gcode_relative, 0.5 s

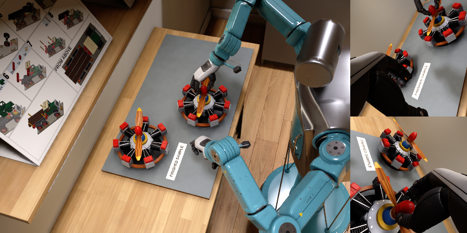R 503 -144 163, 0 0 -100, 95 32 0, 20, tips 15 29 124, 22 65 126, 4 64 126. L 496 201 215, 0 1 -100, -62 78 1, 63, tips 15 -8 124, 21 -86 125, 4 -86 126. Base. Camera 491 908 1427, 8 -59 -81, -100 -3 -7

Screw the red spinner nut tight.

T1 G91 G1 X3.1 Y1.6 Z0.2 A0.2 B0.0 C-54.8 S5.2
T1 M100 (thumb) 1.3 0.0 -0.2
T2 G91 G1 X0.0 Y0.0 Z0.0 A0.0 B0.0 C0.0 S63.0
